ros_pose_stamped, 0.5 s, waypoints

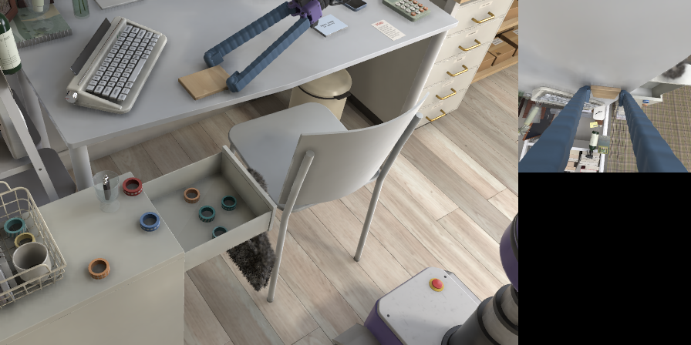R 880 340 28, 0 90 -44, -100 1 1, 89. Camera -61 994 918, 50 -44 -75, -56 -82 11
pose: {position: {x: 0.8804, y: 0.3404, z: 0.0283}, orientation: {x: -0.597, y: 0.602, z: 0.375, w: 0.374}}
gripper: {position: 0.0891}

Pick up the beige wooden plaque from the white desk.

pose: {position: {x: 0.8799, y: 0.3412, z: 0.0707}, orientation: {x: -0.598, y: 0.602, z: 0.377, w: 0.372}}
gripper: {position: 0.0797}
